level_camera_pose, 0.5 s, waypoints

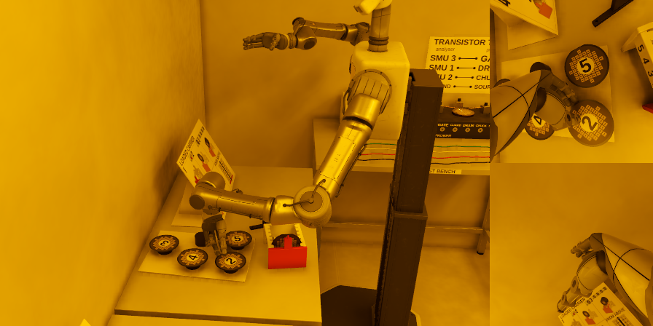R 51 440 1979, -55 8 -83, -84 -4 55, 104, tips 9 -10 133, 25 112 135, 7 113 135, -11 113 131. L -84 963 1309, 23 80 -56, 30 -60 -74, 27, tips 15 -29 135, 26 -73 136, 7 -72 136, -11 -43 71. Base. Camera 1859, 0 44 90, 100 1 0
R513610745445508417416496555104t500500500i500500500m500500500r500500500 L479741577523580444530440426027t500500500i500500500m500500500r500500500 B500500500

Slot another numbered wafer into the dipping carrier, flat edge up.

L480742575523580444530440426007t502491500i500513500m500511500
